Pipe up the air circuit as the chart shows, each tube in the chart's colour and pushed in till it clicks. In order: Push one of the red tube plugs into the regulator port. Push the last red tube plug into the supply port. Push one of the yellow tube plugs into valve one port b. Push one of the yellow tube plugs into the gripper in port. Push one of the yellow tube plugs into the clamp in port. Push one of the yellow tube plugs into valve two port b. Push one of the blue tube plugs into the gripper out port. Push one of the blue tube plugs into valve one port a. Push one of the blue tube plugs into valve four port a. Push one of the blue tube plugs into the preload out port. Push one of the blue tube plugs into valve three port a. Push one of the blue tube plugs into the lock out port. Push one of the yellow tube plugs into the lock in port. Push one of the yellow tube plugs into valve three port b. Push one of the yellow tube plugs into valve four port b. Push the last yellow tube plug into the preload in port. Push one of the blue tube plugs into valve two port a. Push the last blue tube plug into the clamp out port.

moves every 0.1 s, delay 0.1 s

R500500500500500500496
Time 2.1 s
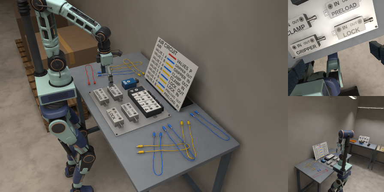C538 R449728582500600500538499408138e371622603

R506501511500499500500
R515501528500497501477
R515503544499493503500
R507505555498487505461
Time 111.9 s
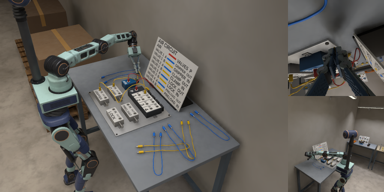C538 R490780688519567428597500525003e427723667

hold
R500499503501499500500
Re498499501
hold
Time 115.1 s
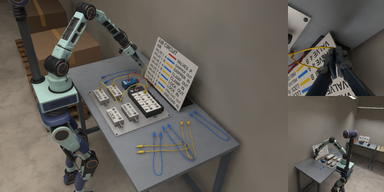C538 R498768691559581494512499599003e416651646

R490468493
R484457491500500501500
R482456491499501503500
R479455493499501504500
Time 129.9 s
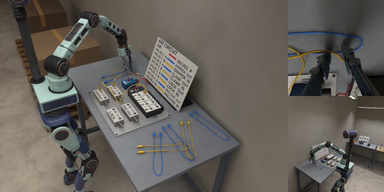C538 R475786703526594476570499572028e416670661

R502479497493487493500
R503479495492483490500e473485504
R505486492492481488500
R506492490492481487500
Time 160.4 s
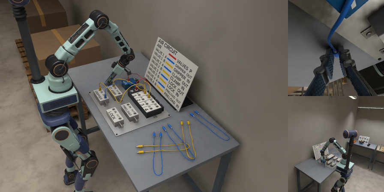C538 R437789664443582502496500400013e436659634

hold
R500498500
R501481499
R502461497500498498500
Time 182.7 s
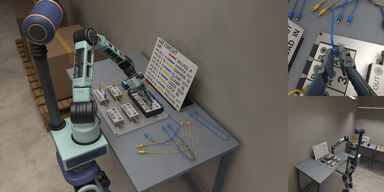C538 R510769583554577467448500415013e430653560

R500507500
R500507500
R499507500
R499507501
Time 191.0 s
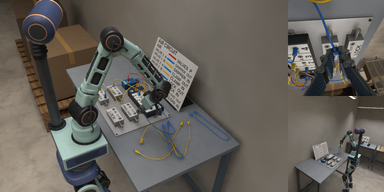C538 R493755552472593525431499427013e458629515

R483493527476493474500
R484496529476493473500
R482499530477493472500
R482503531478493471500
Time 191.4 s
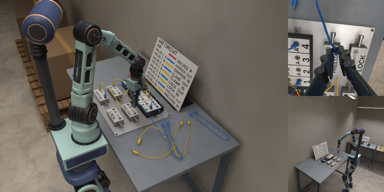C538 R486753565511599490439499421013e440626517

R485510530479493471500
R491521526480493471500
R498529516484494474500
R506530503489495482500
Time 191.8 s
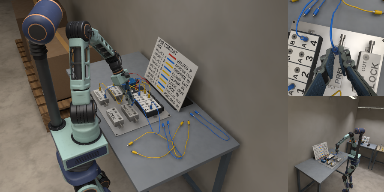C538 R482763575549581469447499415013e425637542

R510525495494497489500
R508514495498499496500
hold
hold
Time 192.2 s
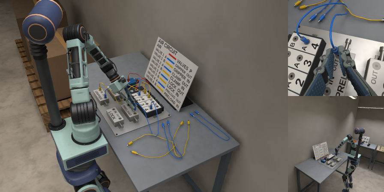C538 R485768573555577467448500414013e420644550

hold
R499504499501500499500
R499508499502500499500
R499509499501500499500
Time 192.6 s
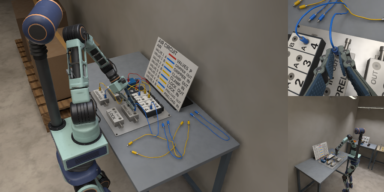C538 R485770573555577468448502414013e420645551

R500508499
R500507500
R500507500
R500507500
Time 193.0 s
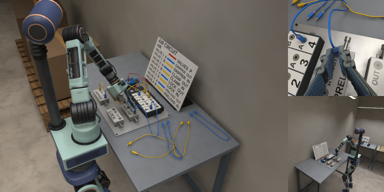C538 R485772573556576468448502414013e419647553

R499508500
R499508500
R499508500
R499508500
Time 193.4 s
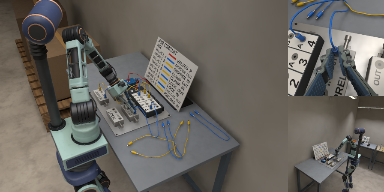C538 R485774573557576468448502414013e418648555

R499509500
R498507500
R498508500
R499508499
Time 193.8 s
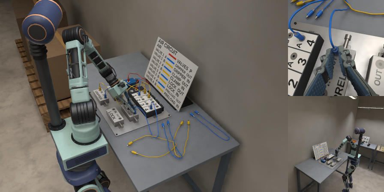C538 R485775573557575468448502414013e418649556

R500508499
hold
R501507498
R500504498
R500501499
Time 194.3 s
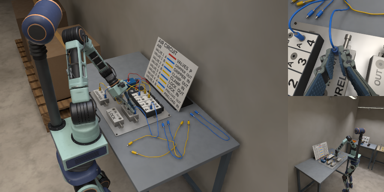C538 R485775573557576468449502414013e418649555

R500500499
R500499499
hold
hold
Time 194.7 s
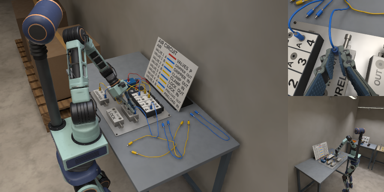C538 R485775573556577468449502414013e419648555

R500499499500500500510
hold
hold
hold
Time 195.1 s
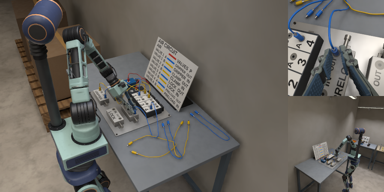C538 R485775573556577468449502414023e419648554

R496496502
R490488505
R485481509
R483478511
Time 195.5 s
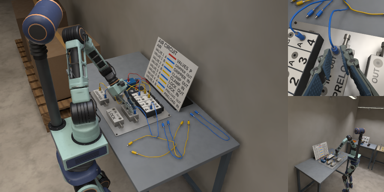C538 R482771574556577468449502414023e418645551

R484474510
R487469508
R491464506
R495462504
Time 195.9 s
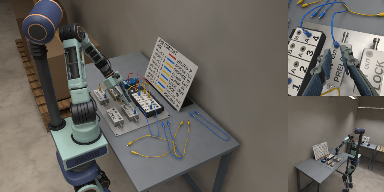C538 R475757578556577469449502414023e417639543

R498470502
R499486500
hold
hold
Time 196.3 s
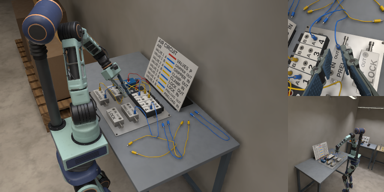C538 R474749579556577469449502414023e418636538

hold
R520496506501502503500
R539491512502505506503
R554491509506510511500
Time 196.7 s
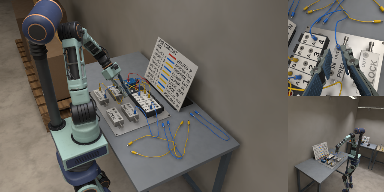C538 R482747581551579467445501416023e423636540

R557493503510514515505
R558495495515517518500
R557498490517518518500
R553500486520519516500
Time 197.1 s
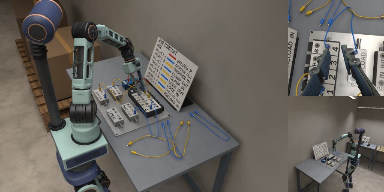C538 R504745581526593473429499429028e442636539

R550503482521520515500
R547506478523520514500
R545510474524520513500
R542514469524520511500
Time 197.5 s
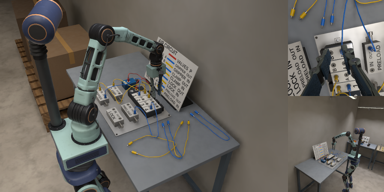C538 R525747572500600500412500453028e461636530

R537518466524520509500
R530525463524519506500
R522531460523518504500
R510537460519516503500
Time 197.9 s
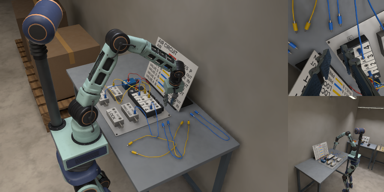C538 R542758555493591540401500483028e478639517

R500539466515512502500
R494538477508506500500
R493532486502502500500
R494520494
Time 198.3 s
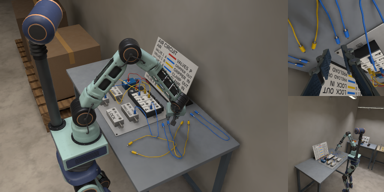C538 R541773544497585553400500494028e489645508

hold
hold
hold
R500505510505499500500
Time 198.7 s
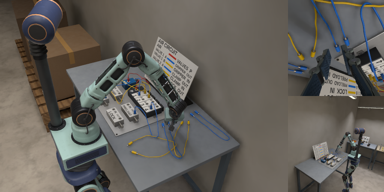C538 R540775543497585553400500494028e489645508

R500510519511499500497e517515495
R501514521515499501500
R500515519517498501500
R500517516515499501500
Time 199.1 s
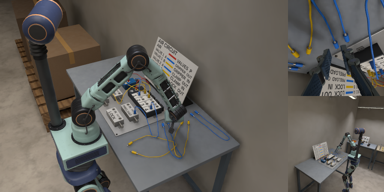C538 R540779551495575566400500492025e499654504

R501518514513500501500
R500517511
R500514506502500500500
R499511503
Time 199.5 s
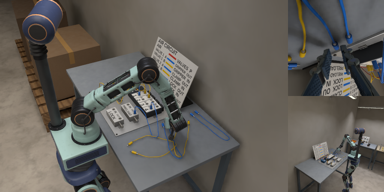C538 R540787556493565576400500491025e506663502

R500508501
R500504500
hold
hold
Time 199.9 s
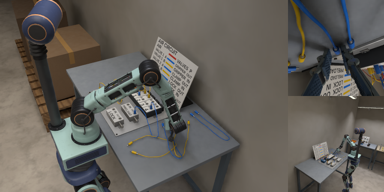C538 R540789557493564576400500491025e507665502

R500503500500500500490
R500503500499500500490
R500503500499500500490
R499503500499500501492
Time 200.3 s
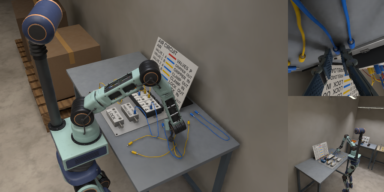C538 R540789557494564576400501491015e507665501

R499503500499500501493
R499503500499500500493
R499503499499500500493
hold
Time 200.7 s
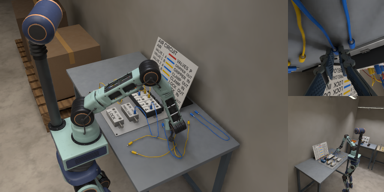C538 R540789557494564576400501491013e507665501

R498491500499499501500
R497471501498498500500
R495453504492494499500
R491446506484488498500
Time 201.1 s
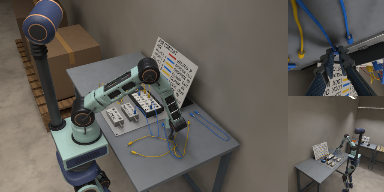C538 R540781557492566575401500490013e500655504

R487447510478482496500
R483450513474479494500
R480456516473478491500
R478461519473478488500
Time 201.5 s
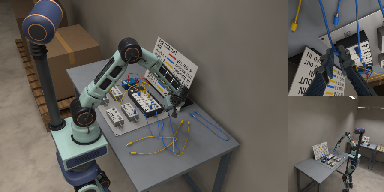C538 R532757562483590541408501460013e478639517

R475466521474478486500
R472471523475477484500
R470476525476477482500
R469482528477477479500
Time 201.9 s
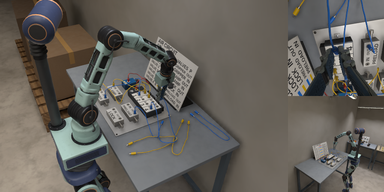C538 R521744572499600502427500432013e458633526

R468490530480478478500
R466498532482478476500
R466509533484478476500
R469522533487479476500
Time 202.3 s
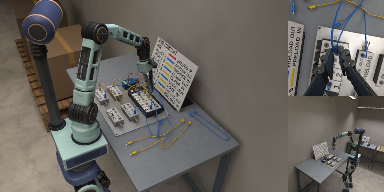C538 R506743586536591481452500412013e441634535

R477535527491482479500
R488544518494487484500
R500546509497491490500
R509539501499496496500
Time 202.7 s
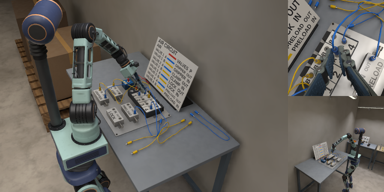C538 R500760595561577481471499404013e429644551

R509527497
R505512498
hold
hold
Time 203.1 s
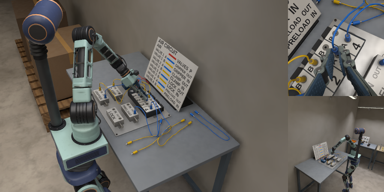C538 R503767594562577482472500404013e430648556

hold
hold
R500504499502500499500
R500508499504500499500
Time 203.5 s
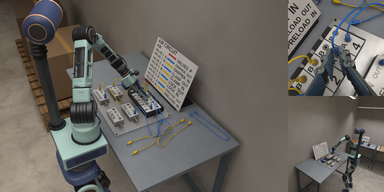C538 R503767594562577483472501404013e429648556

R500509499
R500507500
R500507500
R500507500
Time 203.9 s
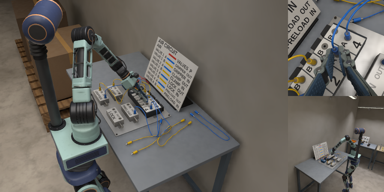C538 R503770594562577485472503404013e428650557

R500507500
R499508500500500500500
R499508500
R499508500
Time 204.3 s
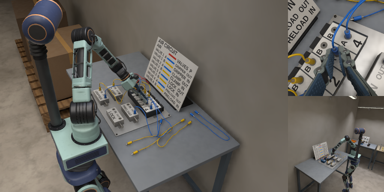C538 R503773594563576485472504404013e427651559

R499509500
R498509500
R498509500
R498507500
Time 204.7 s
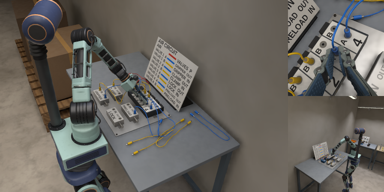C538 R503774594564576485472504404013e427653560

R499508500
R500508500
R501507499
hold
R501504499
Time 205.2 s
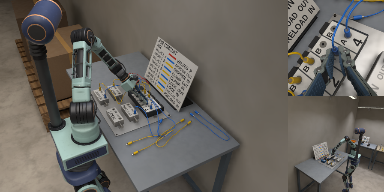C538 R503774594563576485472504404013e427652560

R500501500
R500500500
R500499499
hold
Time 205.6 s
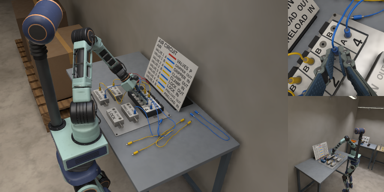C538 R503774594563577485473503404013e428652559

hold
R500499500500500500510
hold
R500499500
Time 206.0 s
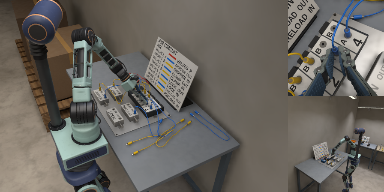C538 R503774594562577485473504404019e428652559

hold
R493493502499501502500
R481481505498501505500
R480467504500503510500
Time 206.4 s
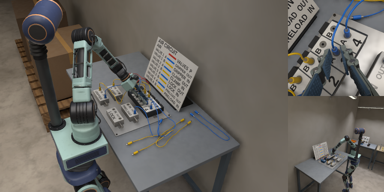C538 R499770595560579484472501404023e429649556

R492456497504507516500
R511453487507511520505
R526459479508513521500
R534466474509516521500
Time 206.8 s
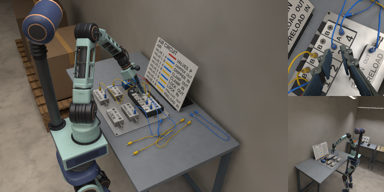C538 R500753591539591484461501408027e442636539

R535473469511517521500
R534479465513519520500
R530486462515521519500
R527495461516523518500
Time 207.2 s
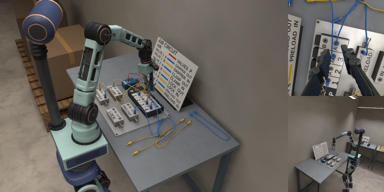C538 R515743577507600495438501422028e455632525

R526503460516523516500
R526511459516522513500
R526518459517523511500
R526526461517523509500
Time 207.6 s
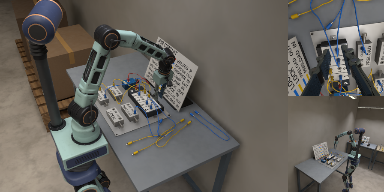C538 R527746558486596525413500451028e466633515

R523535465516521507500
R517542476514517505500
R509546487511512503500
R503544497507508502500
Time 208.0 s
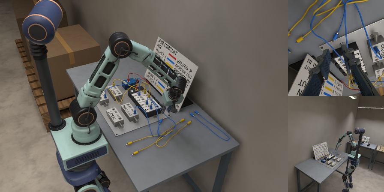C538 R535761547487588546404500473028e482640509

R498537503504504501500
R497525504
R498511502
R500502500500501499500
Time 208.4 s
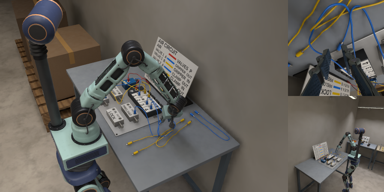C538 R534775547488585552403499477028e489645509

hold
hold
R496504509505502501506
R491509517511504502509e512510494
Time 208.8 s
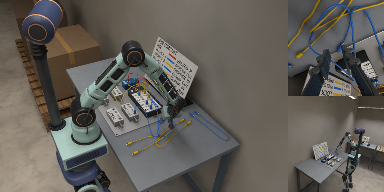C538 R534775548489584552402500479028e490646508

R490513519515506503500
R491515518516506503500
R493517515515506502500
R494518513512505501500
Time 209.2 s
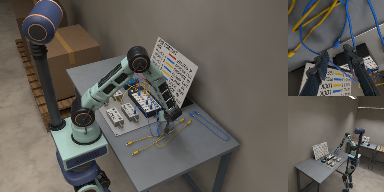C538 R530782556491569572401500488037e499654502

R496517510507503500500
R498515506
R499511503
R500508501
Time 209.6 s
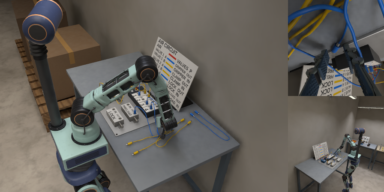C538 R528788559493564576400500490037e505661500

R500505500
hold
hold
R500503500499500501490
